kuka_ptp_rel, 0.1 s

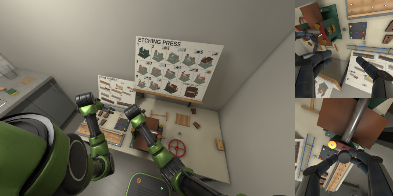R joints -52 22 90 -14 -75 -159, 452 215 1106, -2 -1 -100, -87 -50 2, 24, tips 0 -21 145, 12 19 146, -12 21 146. L joints 35 4 126 0 -100 -128, 457 401 1174, 32 -40 -86, 24 91 -33, 60, tips 0 39 145, 12 -38 146, -12 -37 146. Torso joints 832. Base. Camera 108 23 1833, 62 17 -77, 26 -97 0

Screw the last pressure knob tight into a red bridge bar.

R: PTP_REL {A1 -0.03, A2 -0.04, A3 -0.26, A4 -0.04, A5 0.30, A6 0.10}
R: GRIP(9.5)
L: GRIP(59.8)
